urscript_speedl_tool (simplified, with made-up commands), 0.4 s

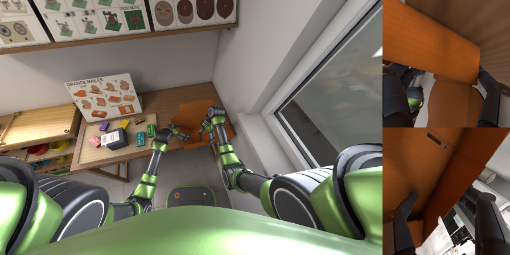R 111 797 353, 10 84 -54, 71 -44 -55, 67, tips 0 -64 146, 12 19 147, -12 20 147. L -47 792 424, 65 70 30, -55 16 82, 101, tips 0 60 145, 12 -61 146, -12 -56 147. Base. Head -2 60. Camera 1665, 0 87 50, 100 0 0

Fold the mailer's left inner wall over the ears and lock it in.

right: speedl(in_tool([0.000, 0.003, -0.001, 0.00, 0.00, -0.01]), a=5)
right: rq_move(100)
right: set_thumb([0.000, 0.000, 0.000])
right: set_index([0.000, 0.000, 0.000])
right: set_middle([0.000, 0.000, 0.000])
left: speedl(in_tool([0.032, -0.006, -0.020, -0.39, 0.36, -0.51]), a=5)
left: rq_move(69)
left: set_thumb([0.000, 0.004, -0.001])
left: set_index([0.000, -0.002, -0.001])
left: set_middle([0.000, 0.000, -0.002])
set_base([0.000, 0.000, 0.000])
set_head([0.00, 0.00])
